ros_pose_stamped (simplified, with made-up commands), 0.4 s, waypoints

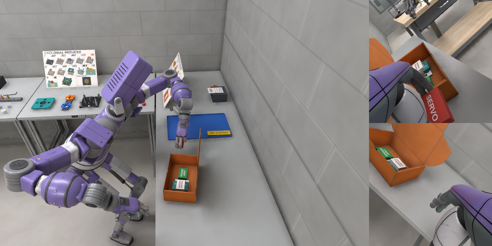R 349 -402 153, 0 0 -100, 87 50 0, 96, tips 15 -12 123, 24 106 124, 6 106 126, -10 40 66. L 412 110 116, -1 0 -100, -13 99 0, 55, tips 15 -11 124, 24 -81 125, 7 -81 125, -10 -43 56. Base. Camera 700 -898 1093, -20 76 -62, 97 26 0
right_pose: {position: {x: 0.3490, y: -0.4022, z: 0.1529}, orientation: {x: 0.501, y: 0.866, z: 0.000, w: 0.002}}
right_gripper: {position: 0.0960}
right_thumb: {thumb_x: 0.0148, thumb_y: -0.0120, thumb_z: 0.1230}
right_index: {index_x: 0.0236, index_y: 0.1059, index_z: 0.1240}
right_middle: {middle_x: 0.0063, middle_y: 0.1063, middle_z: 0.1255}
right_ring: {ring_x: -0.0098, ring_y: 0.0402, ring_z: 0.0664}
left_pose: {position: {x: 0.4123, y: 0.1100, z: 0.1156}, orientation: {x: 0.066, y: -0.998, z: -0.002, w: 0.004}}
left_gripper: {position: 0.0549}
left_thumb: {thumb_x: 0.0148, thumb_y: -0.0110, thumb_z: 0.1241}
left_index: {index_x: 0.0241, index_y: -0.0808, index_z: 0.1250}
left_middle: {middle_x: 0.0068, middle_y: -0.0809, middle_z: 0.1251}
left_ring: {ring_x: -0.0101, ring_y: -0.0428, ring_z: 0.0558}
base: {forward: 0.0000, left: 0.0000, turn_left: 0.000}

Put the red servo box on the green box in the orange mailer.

right_pose: {position: {x: 0.3490, y: -0.4023, z: 0.1525}, orientation: {x: 0.501, y: 0.866, z: 0.001, w: 0.001}}
right_thumb: {thumb_x: 0.0148, thumb_y: -0.0122, thumb_z: 0.1234}
right_index: {index_x: 0.0237, index_y: 0.1053, index_z: 0.1242}
right_middle: {middle_x: 0.0064, middle_y: 0.1059, middle_z: 0.1254}
right_ring: {ring_x: -0.0095, ring_y: 0.0402, ring_z: 0.0671}
left_pose: {position: {x: 0.4659, y: -0.0214, z: 0.1189}, orientation: {x: 0.078, y: -0.997, z: 0.002, w: 0.002}}
left_gripper: {position: 0.0401}
left_thumb: {thumb_x: 0.0154, thumb_y: -0.0292, thumb_z: 0.1215}
left_index: {index_x: 0.0227, index_y: -0.0725, index_z: 0.1244}
left_middle: {middle_x: 0.0064, middle_y: -0.0713, middle_z: 0.1232}
left_ring: {ring_x: -0.0101, ring_y: -0.0420, ring_z: 0.0562}
